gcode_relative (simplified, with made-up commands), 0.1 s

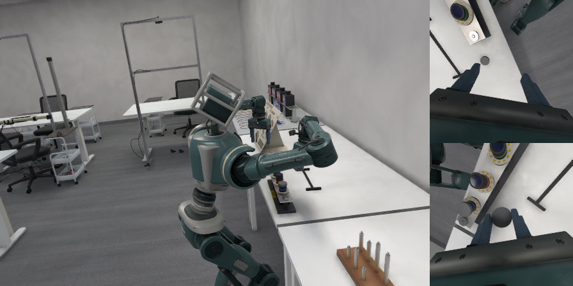R 348 -180 158, -18 15 -97, 92 37 -11, 38. L 318 101 212, 0 0 -100, -51 86 0, 80. Base. Camera -459 -1242 747, 34 88 -32, 91 -39 -11

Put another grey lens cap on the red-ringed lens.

T1 G91 G1 X-14.3 Y10.9 Z-1.5 A2.3 B-0.3 C5.9 S27.7
